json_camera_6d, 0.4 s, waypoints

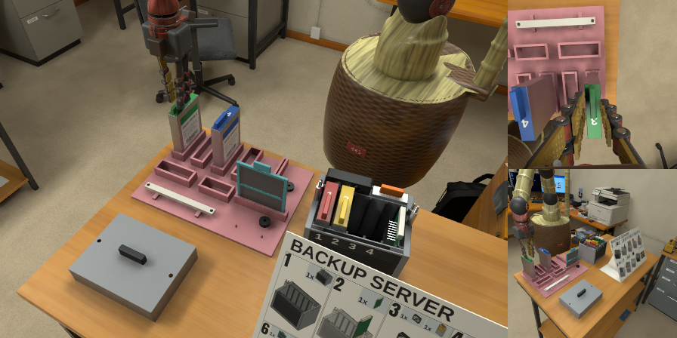R -184 -175 913, -1 69 72, -90 -32 29, 22. Camera 737, 2 -69 -72
{"arm": {"position": [-0.184, -0.175, 0.913], "rotation": [-0.435, 0.645, -0.628, -0.900, -0.322, 0.293], "gripper": 0.022}}

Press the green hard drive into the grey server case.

{"arm": {"position": [-0.185, -0.164, 0.925], "rotation": [-0.435, 0.644, -0.630, -0.900, -0.323, 0.292], "gripper": 0.022}}
